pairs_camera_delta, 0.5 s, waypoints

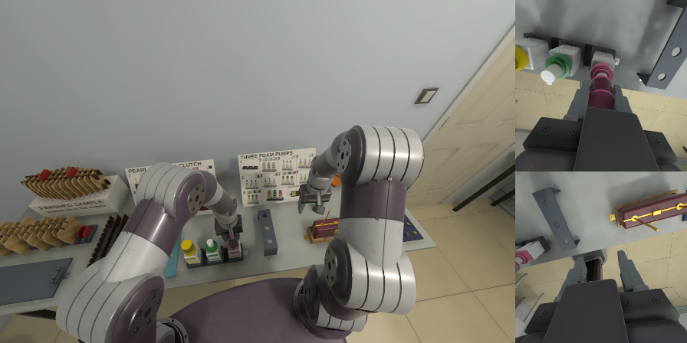R 192 140 707, 0 69 73, 100 -5 5, 54. L -103 260 747, 0 70 72, 99 -10 10, 37. Base. Camera 911, 0 -69 -72

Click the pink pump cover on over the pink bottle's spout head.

R: position x=-1 y=+0 z=+0 rotation rx=-0.1 ry=-0.1 rz=+0.1 | L: position x=+0 y=+24 z=+28 rotation rx=+0.3 ry=+0.2 rz=-0.2 grip=-8 | base forward=+0 left=-1 turn_left=+0.0
